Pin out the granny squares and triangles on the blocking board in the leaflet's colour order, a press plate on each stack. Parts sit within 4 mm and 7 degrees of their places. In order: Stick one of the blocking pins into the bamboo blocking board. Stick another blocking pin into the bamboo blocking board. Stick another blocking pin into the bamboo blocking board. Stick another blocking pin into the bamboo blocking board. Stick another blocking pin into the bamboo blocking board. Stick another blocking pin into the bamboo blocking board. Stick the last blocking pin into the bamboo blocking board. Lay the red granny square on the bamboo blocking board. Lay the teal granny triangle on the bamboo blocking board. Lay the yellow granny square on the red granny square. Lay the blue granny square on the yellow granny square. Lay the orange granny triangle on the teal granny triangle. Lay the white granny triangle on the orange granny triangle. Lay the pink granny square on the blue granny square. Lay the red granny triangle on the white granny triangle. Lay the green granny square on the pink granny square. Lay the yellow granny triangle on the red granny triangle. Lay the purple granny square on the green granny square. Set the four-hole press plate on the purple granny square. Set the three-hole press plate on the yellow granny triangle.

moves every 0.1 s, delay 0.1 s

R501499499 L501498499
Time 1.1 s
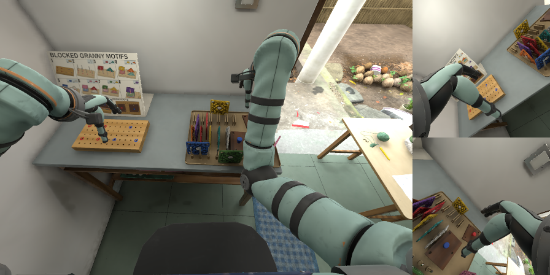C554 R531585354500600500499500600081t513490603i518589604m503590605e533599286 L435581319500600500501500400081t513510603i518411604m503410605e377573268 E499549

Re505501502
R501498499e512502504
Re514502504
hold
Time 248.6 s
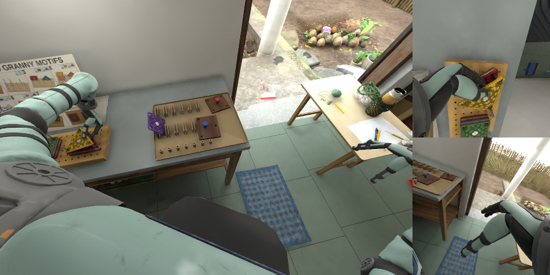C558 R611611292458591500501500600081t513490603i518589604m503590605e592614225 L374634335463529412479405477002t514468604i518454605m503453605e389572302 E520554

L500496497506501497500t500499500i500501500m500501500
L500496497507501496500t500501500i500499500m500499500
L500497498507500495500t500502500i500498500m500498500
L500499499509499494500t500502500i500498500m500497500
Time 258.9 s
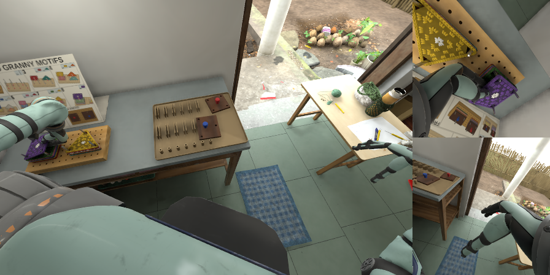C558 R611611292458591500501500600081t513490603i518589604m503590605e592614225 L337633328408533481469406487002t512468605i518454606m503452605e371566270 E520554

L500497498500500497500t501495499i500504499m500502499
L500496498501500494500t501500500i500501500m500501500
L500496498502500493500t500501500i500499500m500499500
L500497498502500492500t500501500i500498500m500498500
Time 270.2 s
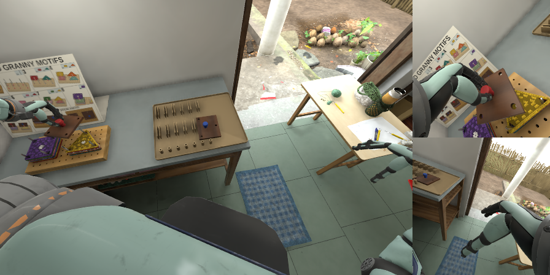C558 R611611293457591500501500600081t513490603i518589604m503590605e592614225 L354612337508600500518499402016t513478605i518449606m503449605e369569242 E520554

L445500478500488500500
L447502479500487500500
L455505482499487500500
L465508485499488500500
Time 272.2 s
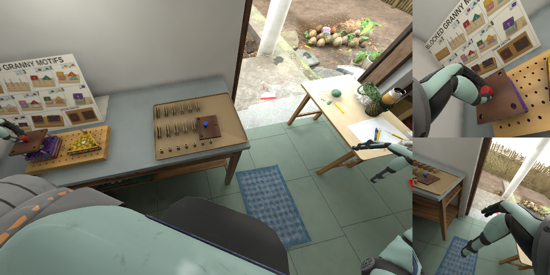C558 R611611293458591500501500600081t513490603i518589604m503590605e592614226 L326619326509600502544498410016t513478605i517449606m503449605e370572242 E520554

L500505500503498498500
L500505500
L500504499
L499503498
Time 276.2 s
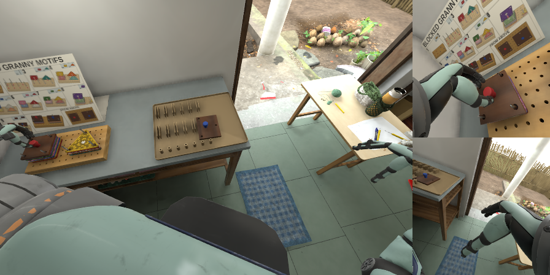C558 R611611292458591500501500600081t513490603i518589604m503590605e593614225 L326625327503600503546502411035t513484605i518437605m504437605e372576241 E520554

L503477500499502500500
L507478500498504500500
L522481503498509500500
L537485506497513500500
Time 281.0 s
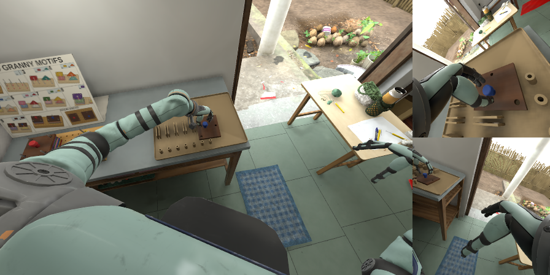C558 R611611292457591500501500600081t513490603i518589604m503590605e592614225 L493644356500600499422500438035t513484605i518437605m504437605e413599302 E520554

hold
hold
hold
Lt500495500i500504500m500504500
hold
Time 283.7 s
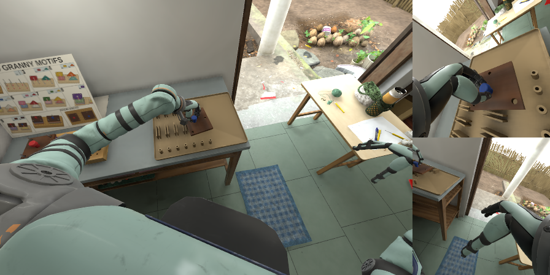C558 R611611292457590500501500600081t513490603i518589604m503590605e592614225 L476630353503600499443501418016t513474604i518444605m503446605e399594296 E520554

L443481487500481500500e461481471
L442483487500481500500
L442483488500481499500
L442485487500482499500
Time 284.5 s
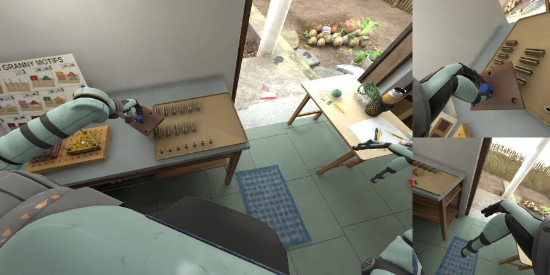C558 R611611292457590500501500600081t513490603i518589604m503590605e592614225 L425616343506600502496502400016t513474604i518444605m503446605e371574263 E520554

L440489486500481500500e493491459
L440491487500481500500
L440493487500481500500
L440494487500480500500
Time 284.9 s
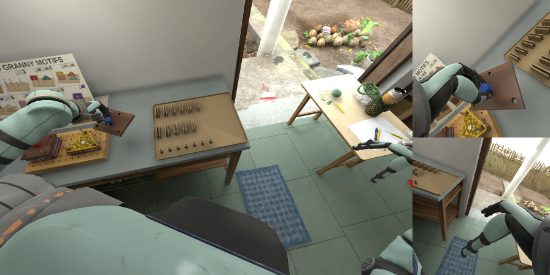C558 R611611292457590500501500600081t513490603i518589604m503590605e592614225 L399613337507600503525501403016t513474604i518444605m503446605e369571246 E520554

L440496487500479500500
L442498486500479500500
L449502487500480500500
L458507490499481500500
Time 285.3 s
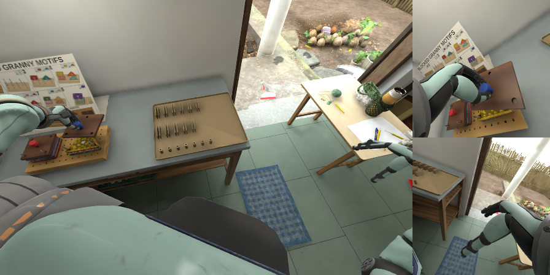C558 R611611293457591500501500600081t513490603i518589604m503590605e592614226 L374613332507600505553501415016t513474604i518444605m503446605e370571237 E520554

L471511493500484500500
L486513496500490501500
L496510498500495501500
L499504499
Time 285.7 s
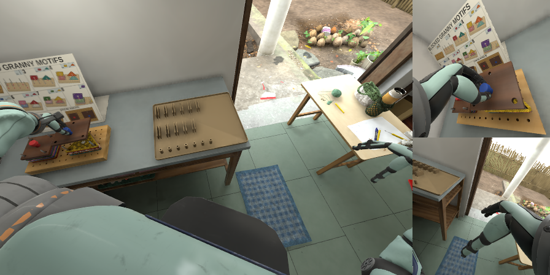C558 R611611292458591500501500600081t513490603i518589604m503590605e592614225 L367618331506600506566500425016t513474604i518444605m503446605e371574236 E520554

L500500499
hold
hold
Lt500488496m501504498
L500498499
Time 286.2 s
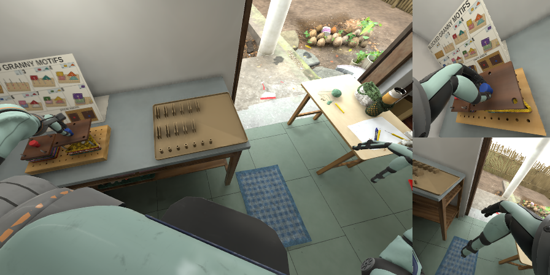C558 R611611292458591500501500600081t513490603i518589604m503590605e592614225 L366619331506600506566501425016t513474604i518444605m503446605e372574236 E520554

hold
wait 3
L501498499
hold
hold
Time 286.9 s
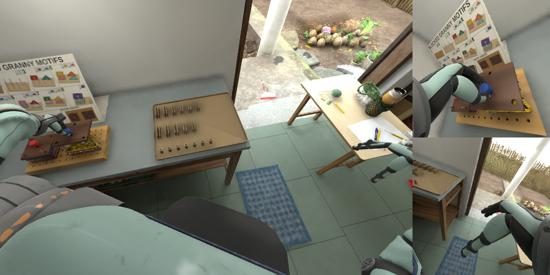C558 R611611292458591500501500600081t513490603i518589604m503590605e592614225 L366619331506600506566501425016t512474604i518444605m504446605e372574236 E520554

L501501498502499498500
L501505497503498497500
L501506498502499498500
L500505499
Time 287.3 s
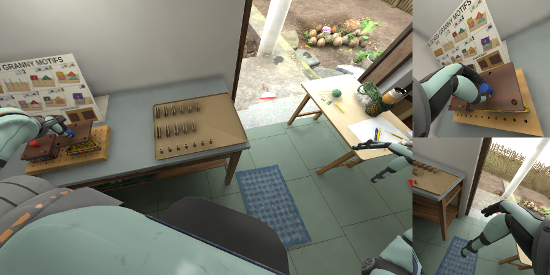C558 R611611293458591500501500600081t513490603i518589604m503590605e592614226 L367621330509599509567501426016t512474604i518444605m504446605e373576235 E520554

L499505498
L499504497
L500504498t502487497
L500504499499500501500
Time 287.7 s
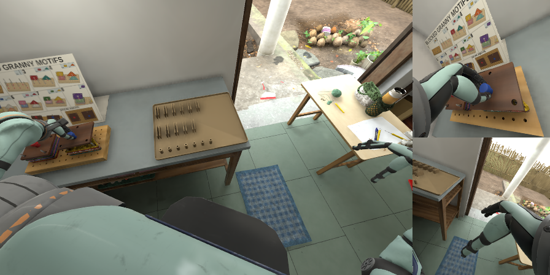C558 R611611292458591500501500600081t513490603i518589604m503590605e592614225 L366624330509599509567500426016t512474604i518444605m504446605e374578234 E520554

hold
L501499499
hold
L500498499
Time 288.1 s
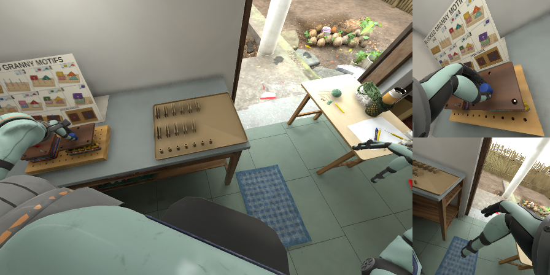C558 R611611292458591500501500600081t513490603i518589604m503590605e592614225 L366625330508599508567500426016t513474605i518444605m504446605e374578235 E520554

hold
hold
L502506501498500503500
L503513503496500506500
L502512502497499504500
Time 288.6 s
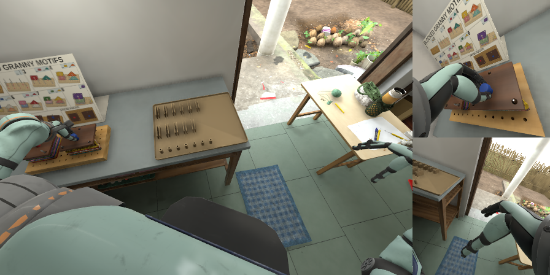C558 R611611293458591500501500600081t513490603i518589604m503590605e592614226 L367627331505600505567501426016t513474605i518444605m504446605e374579236 E520554

L501508500
L501504499
L501502499
hold
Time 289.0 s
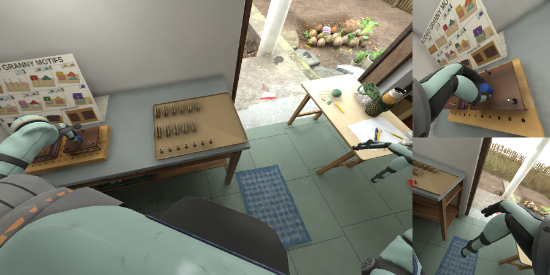C558 R611611293458591500501500600081t513490603i518589604m503590605e592614226 L367631331502600504568501427016t513474605i518444605m504446605e374582238 E520554

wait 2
Lt501490497i500508498m500503499
Lt500497499i500503499m500501500
Lt500501500i500499500m500499500
Lt500501500i500499500m500499500
Lt500502500i500498500m500498500
L500499499t500502500i500498500m500497500
Lt500507500i500494500m500494500
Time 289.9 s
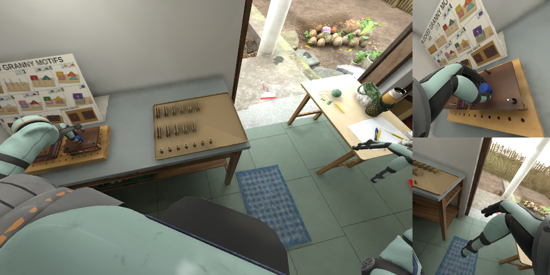C558 R611611293458591500501500600081t513490603i518589604m503590605e592614226 L367632331502600504568501427020t513476605i518442606m504445605e374582238 E520554

Lt500508500i500493500m500492500
Li500496500m500495501
Li499500500
Lt500501500
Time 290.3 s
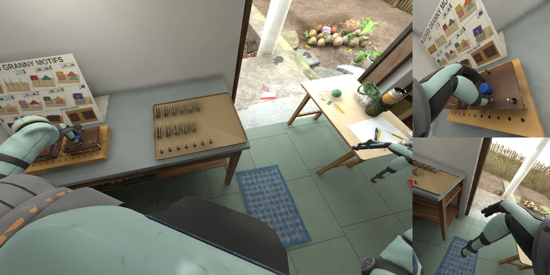C558 R611611292458591500501500600081t513490603i518589604m503590605e592614226 L367632331503600504568501427035t512484605i518436606m504437605e374582238 E520554

L500496499499501500500i500501500
L500494499
L500491499
L500487499
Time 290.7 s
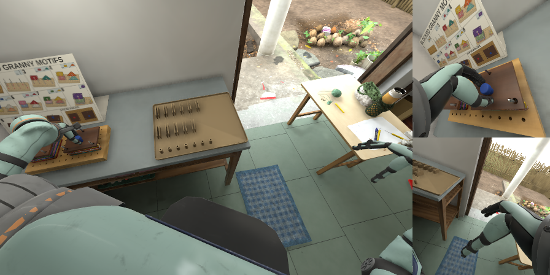C558 R611611292458591500501500600081t513490603i518589604m503590605e592614225 L367630331503600503567500426035t512484605i518437606m504437606e374580238 E520554

L500483499
L500479499
L501475500
L502471501
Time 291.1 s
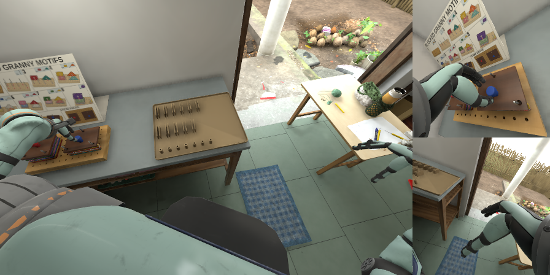C558 R611611292458591500501500600081t513490603i518589604m503590605e592614225 L367623331503600503567500426035t512484605i518437606m504437606e372576238 E520554

L507466505
L512464508
L511470508
L508478507
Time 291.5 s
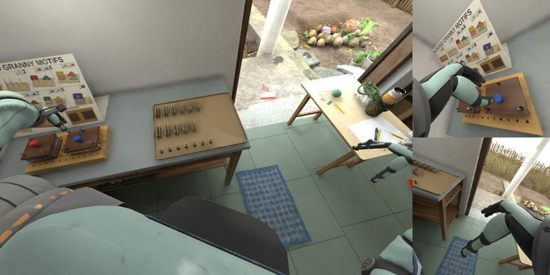C558 R611611293458591500501500600081t513490603i518589604m503590605e592614226 L370608334503600503567500426035t512484605i518437606m504437606e369568242 E520554

L505487504
L502494501
hold
hold
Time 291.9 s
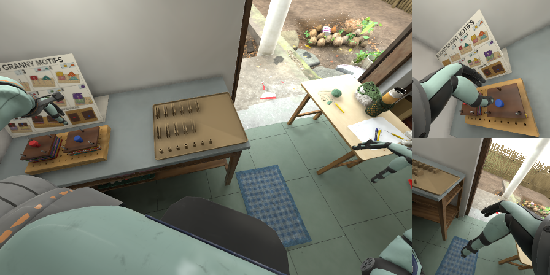C558 R611611292458591500501500600081t513490603i518589604m503590605e592614225 L372604335503600503567500426035t512484605i518437606m504437606e368566244 E520554

hold
hold
hold
hold
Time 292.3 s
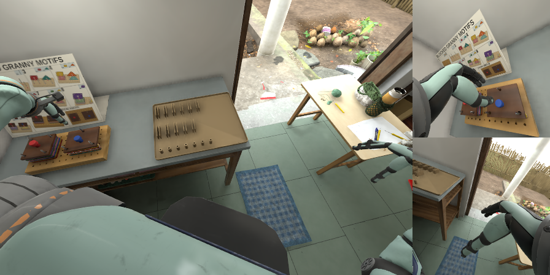C558 R611611292458591500501500600081t513490603i518589604m503590605e592614225 L372604335503600503567500426035t512484605i518437606m504437606e368566244 E520554

hold
hold
hold
hold
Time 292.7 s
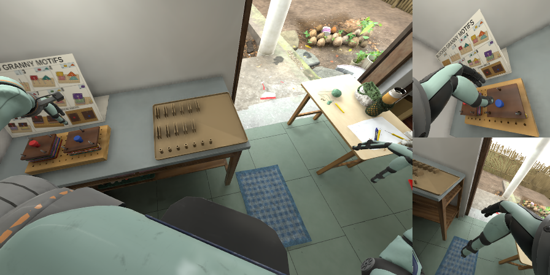C558 R611611292458591500501500600081t513490603i518589604m503590605e592614225 L372604335503600503567500426035t512484605i518437606m504437606e368567244 E520554

done
